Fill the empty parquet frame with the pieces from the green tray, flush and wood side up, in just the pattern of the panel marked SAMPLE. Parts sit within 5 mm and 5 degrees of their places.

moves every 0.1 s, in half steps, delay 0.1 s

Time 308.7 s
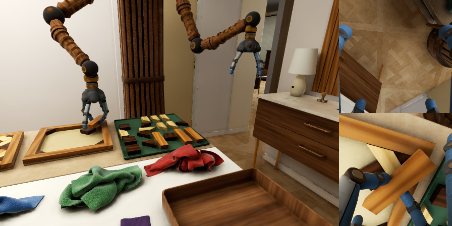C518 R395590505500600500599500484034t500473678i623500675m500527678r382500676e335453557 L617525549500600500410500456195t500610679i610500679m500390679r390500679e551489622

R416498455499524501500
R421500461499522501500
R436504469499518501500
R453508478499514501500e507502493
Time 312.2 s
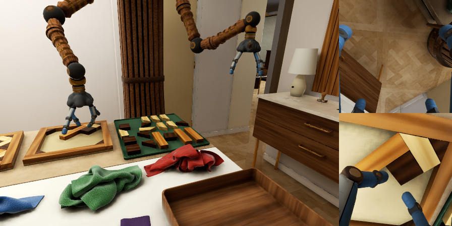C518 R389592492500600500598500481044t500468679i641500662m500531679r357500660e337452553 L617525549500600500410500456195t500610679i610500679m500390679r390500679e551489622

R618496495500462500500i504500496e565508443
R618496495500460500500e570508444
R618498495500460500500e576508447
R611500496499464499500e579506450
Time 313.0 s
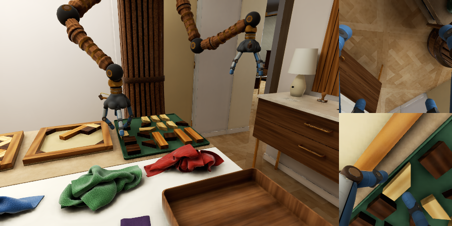C518 R437594489499600501593500537045t500468679i646500658m500532679r355500658e370456531 L617525549500600500410500456195t500610679i610500679m500390679r390500679e551489623

R520512501499492499500
R507508502
hold
R500498503
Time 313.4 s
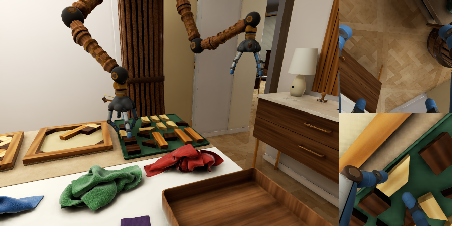C518 R440596488500600501592500540045t500468679i646500658m500532679r355500658e373457531 L617525549500600500410500457195t500610679i610500679m500390679r390500679e551489623

hold
hold
R500504503
R500512503
R500520503
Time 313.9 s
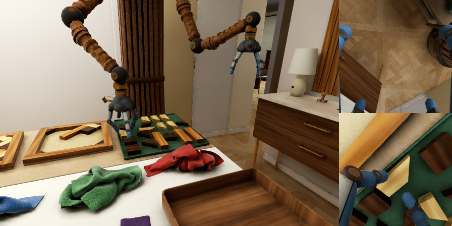C518 R440596489500600500592500540045t500468679i646500658m500532679r355500658e373457531 L617525549500600500410500456195t500610679i610500679m500390679r390500679e551489623

R500522503
R500516503
R500510503
R499504501
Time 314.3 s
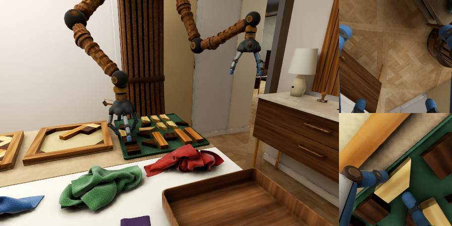C518 R440601489500600501592500540045t500468679i646500658m500532679r355500658e376460532 L617525549500600500410500456195t500610679i610500679m500390679r390500679e551489623

hold
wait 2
Rt500503500m500498500
Rt500505500m500496500
hold
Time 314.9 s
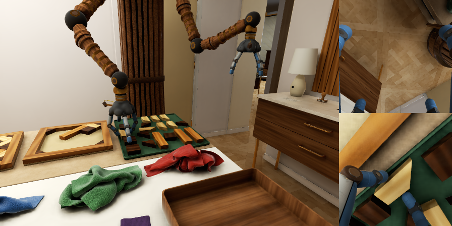C518 R440602489500600500592500540044t500468679i646500658m500532679r355500658e376461532 L617525549500600500410500456195t500610679i610500679m500390679r390500679e551489623

Rt500499500m500496500
Rt500503499m500498499
Rt500507497i496500504m500493497r504500503
Rt500512494i492500506m500487493r507500506
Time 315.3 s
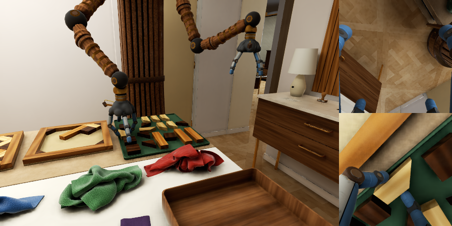C518 R440602489500600500592500540039t500469679i646500658m500528679r355500658e376461532 L617525549500600500410500456195t500610679i610500679m500390679r390500679e551489623

R503498503t500514493m500485492r508500506
Ri492500506m500486493r508500506
R504488504t500514494i492500506r508500506
R504478504i492500505r508500505
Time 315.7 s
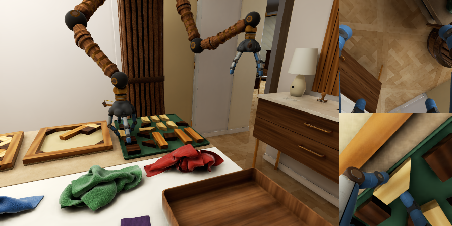C518 R440602488500600500592500540035t500471679i638500664m500524677r363500664e376461532 L617525549500600500410500457195t500610679i610500679m500390679r390500679e551489623

R501470501i492500505r508500505
R497464503t500512495i492500505r508500505e488478487
R488464505500506500500i492500505m500485493r508500505
R477470505500514500500i492500505r508500504
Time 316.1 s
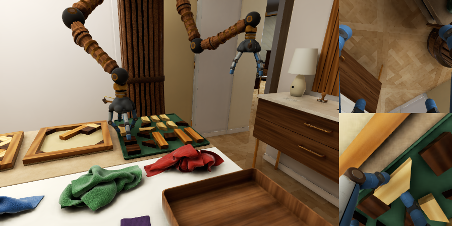C518 R440596489500600500592500540034t500472679i628500670m500526677r372500670e373457531 L617525549500600500410500456195t500610679i610500679m500390679r390500679e551489623

R460478510500524500500i491500504r508500504
R441482513500534500500i493500504r508500504
R419486518500546500500
R403492521500556500500
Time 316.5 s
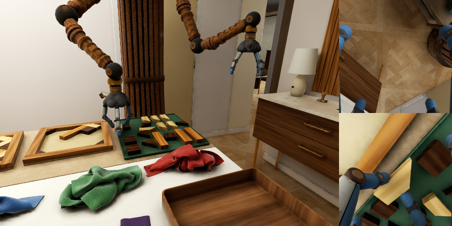C518 R431591490500600500597500523034t500472679i618500676m500526678r381500675e362455534 L617525549500600500410500456195t500610679i610500679m500390679r390500679e551489623

R400498521501558499500e434506555
R407502520500554500500e447506551
R423506516501546501500e461508544
R443510514501534501500
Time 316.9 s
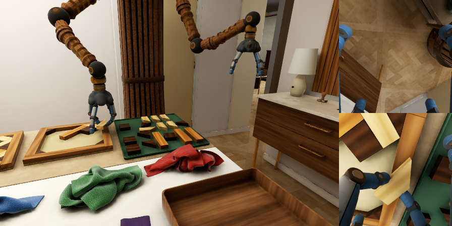C518 R410590494500600500598500480034t500472679i616500677m500526678r384500677e346456547 L616525549500600500410500456195t500610679i610500679m500390679r390500679e551489623

R464510508500522500500
R481510506500512500500
R493506504
hold
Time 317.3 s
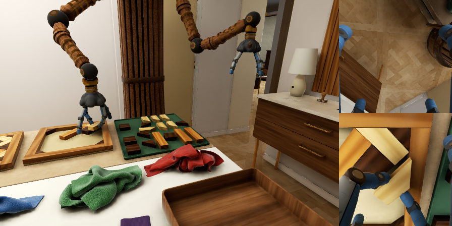C518 R400593496500600500592500461034t500472679i616500677m500526678r385500677e342458554 L617525549500600500410500456195t500610679i610500679m500390679r390500679e551489622

hold
R501502501
R501508501
R501510501
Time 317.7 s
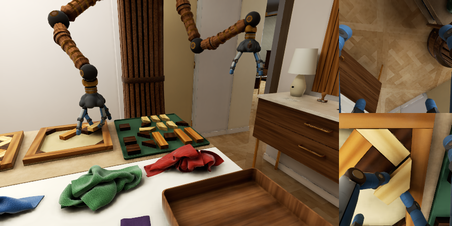C518 R400594496500600500592500461034t500472679i616500677m500526678r385500677e342458554 L617525549500600500410500456195t500610679i610500679m500390679r390500679e551489622

R500508503
R500508506
R500506508
R501502510
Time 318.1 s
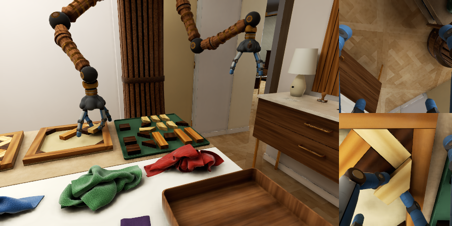C518 R400597496500600500592500461034t500472679i616500677m500526678r385500677e343460554 L617525549500600500410500456195t500610679i610500679m500390679r390500679e551489622

R500500508
hold
hold
hold
R501500504t500505497m500492496
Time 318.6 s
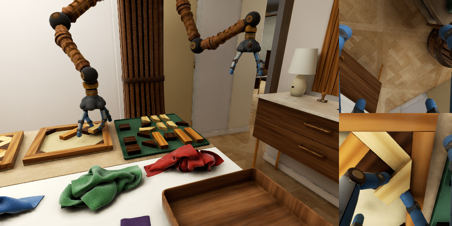C518 R400597497500600500592500461034t500473679i616500677m500526678r385500677e343460554 L617525549500600500410500456195t500610679i610500679m500390679r390500679e551489622

Rt500499500m500499500
R500496503m500501500
R501494501t500498500m500501500
R501488501t500498500m500502500
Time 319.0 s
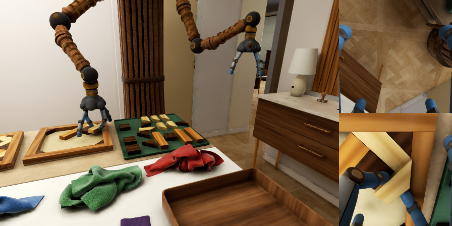C518 R400597497500600500592500461038t500471679i616500677m500528678r385500677e343460554 L617525549500600500410500456195t500610679i610500679m500390679r390500679e551489622

R503482503t500498500
R510480502500498500500t500498500i508500496m500502500r491500496
R524480500500496500500i517500490m500502500r483500491
R545482499500492500500i517500490m500502501r483500490
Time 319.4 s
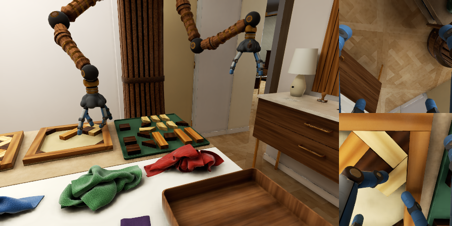C518 R401594497500600500593500462042t500469679i620500676m500529678r381500675e342459554 L617525549500600500410500456195t500610679i610500679m500390679r390500679e551489622

R564486499500490500500i516500489m500502501r484500489
R588490498500486500500i515500489r485500489e551506458
R605494496499484501500i512500491m500501500r489500492e566508451
R613496497499482501500r493500494
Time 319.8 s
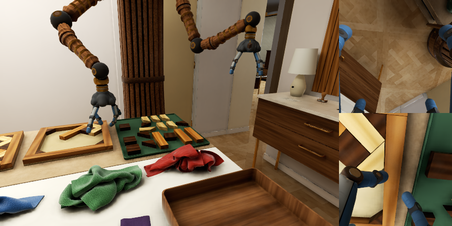C518 R421592496500600500596500472044t500468679i643500660m500531679r358500661e352460546 L617525549500600500410500456195t500610679i610500679m500390679r390500679e551489622

R616498497500480500500i503500497r496500497
R616498497500480500500
R616496497499482499500i502500498e591510457
R618496498499482499500i504500496
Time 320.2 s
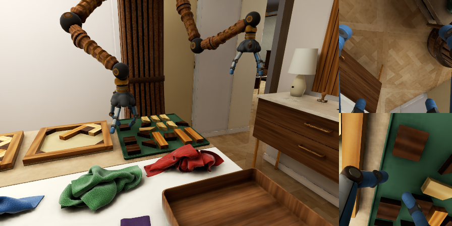C518 R444592495500600501599501485044t500468679i643500660m500532679r354500657e366462539 L617525549500600500410500456195t500610679i610500679m500390679r390500679e551489623

R616498497499482499500
R616498497499482499500i504500496
R615498495497480500500e612500474
R616498497497480500500e617496477
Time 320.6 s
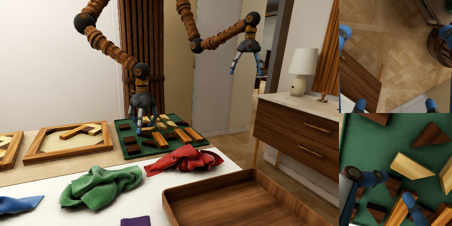C518 R473592493500600501600500502044t500468679i643500660m500532679r354500658e394464530 L617525549500600500410500456195t500610679i610500679m500390679r390500679e551489623

R616496494499482499500e620498486
R616496497499482499500e623498496
R613496497499482499500e629496504
R608498496499482499500e624504520
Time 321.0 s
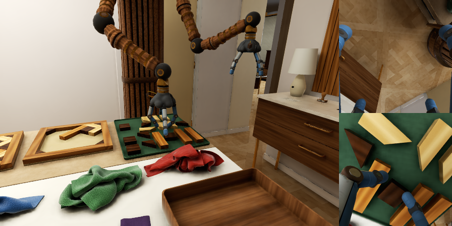C518 R496592492499600501599501514044t500468679i643500660m500532679r354500658e414463528 L617525549500600500410500456195t500610679i610500679m500390679r390500679e551489623

R601496495497484497500e616516538
R585498498496486498500e606512542
R564500499497488500500
R554502497497490500500
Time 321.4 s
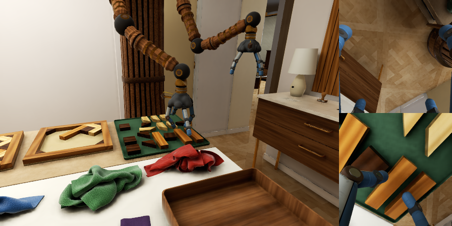C518 R519592492499600501596501527044t500468679i643500660m500532679r354500658e444464536 L617526549500600500410500456195t500610679i610500679m500390679r390500679e551489623

R551500494497492497500
R543502499499494499500
R525500501497496500500
Re566488543
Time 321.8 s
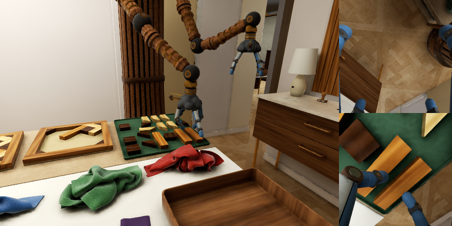C518 R529593491500600501595500532044t500468679i643500660m500532679r354500658e462461544 L617526549500600500410500456195t500610679i610500679m500390679r390500679e551489623

R496494504
R491494505499500499500
hold
hold
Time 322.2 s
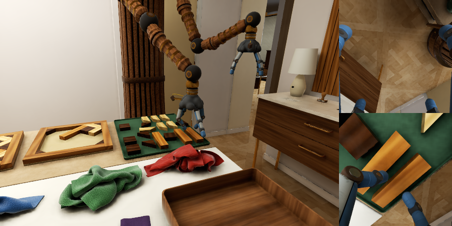C518 R530593490500600500595500532044t500468679i643500660m500532679r354500658e470460550 L617525549500600500410500456195t500610679i610500679m500390679r390500679e551489623

hold
hold
hold
Re480506484 L497500503
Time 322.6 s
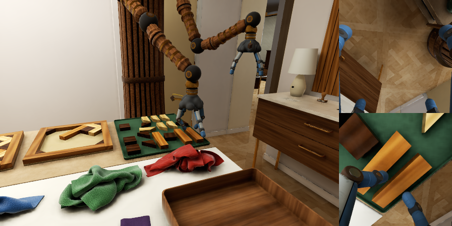C518 R530593490500600500595500532044t500468679i643500660m500532679r354500658e470460550 L617526549500600500410500456195t500610679i610500679m500390679r390500679e551489623

Re462510470 L496504501
R490492504e463512471 L494508500e505506493
Re471514477 L496510498e505510493
Re474516480 L499514501e505514493
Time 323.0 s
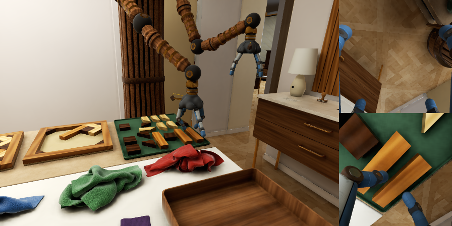C518 R530593490500600500595500532044t500468679i643500660m500532679r354500658e460463542 L617528549500600500410500456195t500610679i610500679m500390679r390500679e551492623

Re477518481 L500520503e503518494
R496494504e480520481 L497522503e503522494
Re481522482 L496526501e503524494
Re482522484 L496528501e503528494
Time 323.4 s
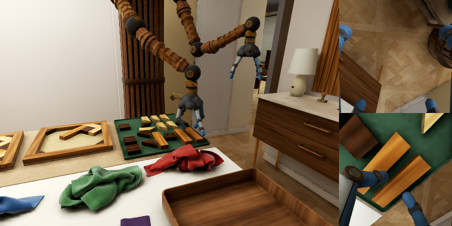C518 R530593491500600500595500532044t500468679i643500660m500532679r354500658e454466538 L617532549500600500410500456195t500610679i610500679m500390679r390500679e551496623

Re484524482 L497530503e505530493
Re485526484 L499532501e505532493
Re487526482 L497536500e505534493
R497496503e488526484 L497538500e503536494
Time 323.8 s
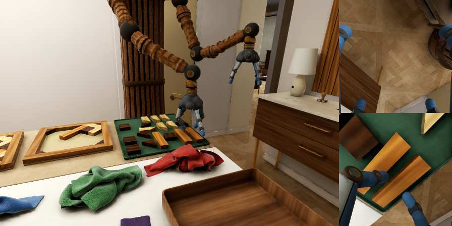C518 R530593491500600500595500532044t500468679i643500660m500532679r354500658e447472533 L617540549500600500410500456195t500610679i610500679m500390679r390500679e551503623

Re489526485 L497540503e503536494
Re492526488 L497540503e502536496
Re495526488 L497540503e503536497
Re495526488 L499542501e504536496
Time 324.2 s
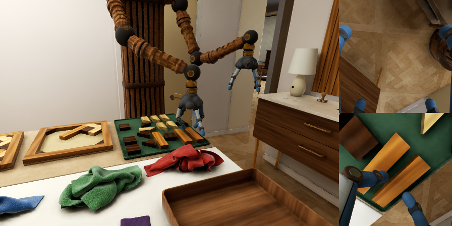C518 R529592491500600500595500532044t500468679i643500660m500532679r354500658e441478528 L617550549500600500410500456195t500610679i610500679m500390679r390500679e551512623

Re495526488 L499542501e503536494
Re496526490 L499538501e503536494
Re498524489 L496536501e503536494
Re498524489 L496536501e503536494
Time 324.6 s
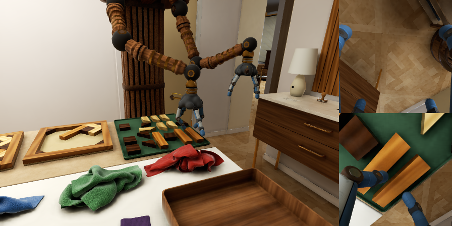C518 R529592491500600500595500532044t500468679i643500660m500532679r354500658e437484525 L617560549500600500410500456195t500610679i610500679m500390679r390500679e551521623

Re499524490 L499536501e503536494
Re499524490 L499534501e505534493
Re500524492 L499534501e503534494
R499500501e500524492 L499532501e503534494
